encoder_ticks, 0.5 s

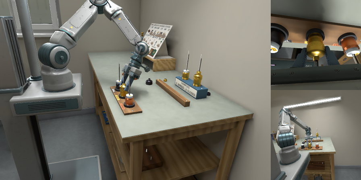R joints -39 45 -54 118 22 63 -47, 393 -54 71, -48 -15 -87, 31 -95 -1, 46. Torso joints 551. Base. Camera 216 -931 432, 25 89 -39, 97 -26 2
1605,2560,1438,3391,2304,2761,1508,46,551,0,0,2048

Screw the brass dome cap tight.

1733,2592,1405,3388,2533,2904,1801,35,550,0,0,2048
